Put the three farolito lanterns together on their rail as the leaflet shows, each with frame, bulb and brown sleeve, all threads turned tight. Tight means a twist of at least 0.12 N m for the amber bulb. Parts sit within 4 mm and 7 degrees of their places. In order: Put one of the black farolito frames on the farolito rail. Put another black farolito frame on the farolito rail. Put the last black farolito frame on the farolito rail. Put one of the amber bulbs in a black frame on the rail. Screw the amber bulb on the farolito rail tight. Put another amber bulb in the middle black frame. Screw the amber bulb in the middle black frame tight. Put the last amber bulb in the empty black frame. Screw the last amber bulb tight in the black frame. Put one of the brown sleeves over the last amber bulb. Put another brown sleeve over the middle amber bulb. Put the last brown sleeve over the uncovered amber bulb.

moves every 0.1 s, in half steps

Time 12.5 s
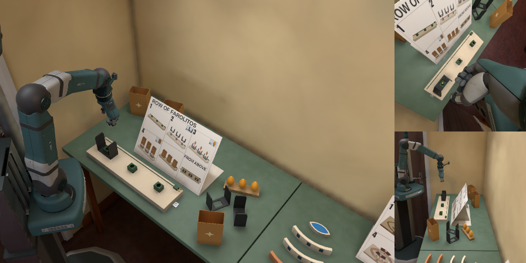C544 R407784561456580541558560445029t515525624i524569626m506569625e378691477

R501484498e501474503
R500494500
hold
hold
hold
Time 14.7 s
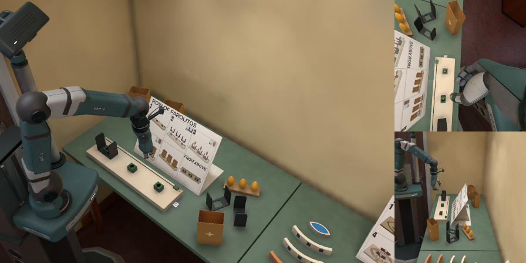C544 R454783516488580559517560422029t515525624i524569626m506569625e384688462

B500500420
B500500424
B500500429
B500500434
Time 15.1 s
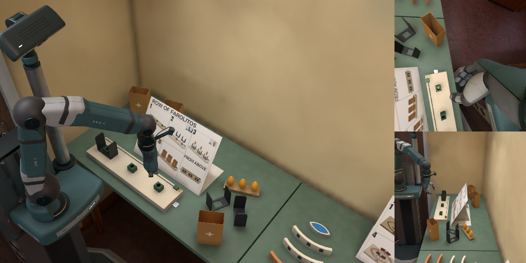C544 R465783491503580560497560420029t515525624i524569626m506569625e383688457

B500500441
B500500449
B500500458
B500500467
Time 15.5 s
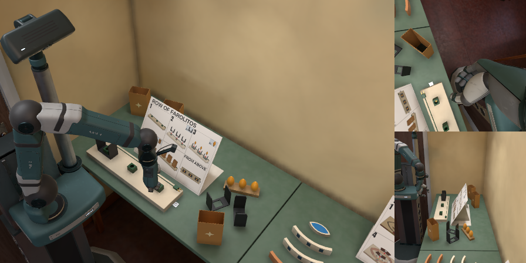C544 R468783474512580559485560422029t515525624i524569626m506569625e382688453

R500500503 B500500476
B500500485
B502500494
B510500500
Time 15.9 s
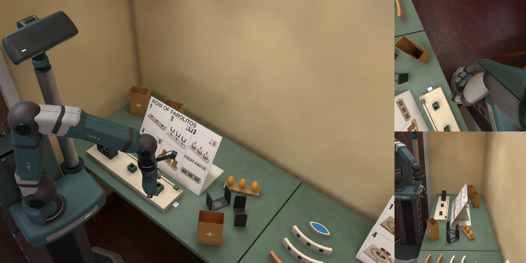C544 R468783469515580558481560423029t515525624i524569626m506569625e382688452

B525500501
B540500501
B551500501
B558500501
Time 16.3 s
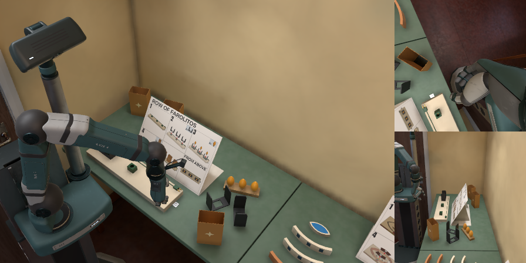C544 R478783458515580558481560423029t515525624i524569626m506569625e392688441

B560500500
B557500500
B549500500
B537500500
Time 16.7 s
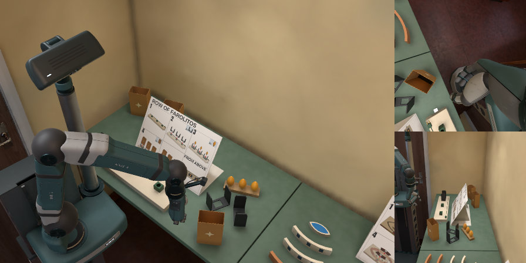C544 R494783440515580559481560423029t515525624i524569626m506569625e407688424

B521500500
B507500502
B500500507
B499500514
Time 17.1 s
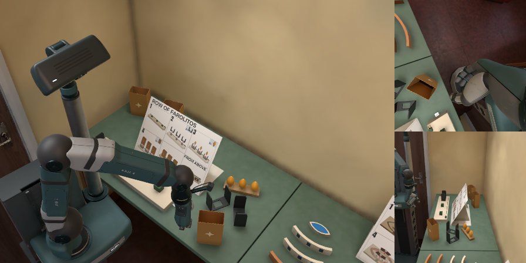C544 R497783438514580558481560422029t515525624i524569626m506569625e411688420

B500500522
R500500500 B500500530
R500500503500498500500 B500500539
B500500546
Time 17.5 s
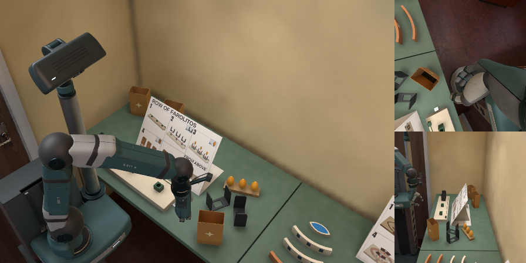C544 R496783447509580560488560421029t515525624i524569626m506569625e412688422

B500500552
R500500500 B500500558
B500500564
B500500570
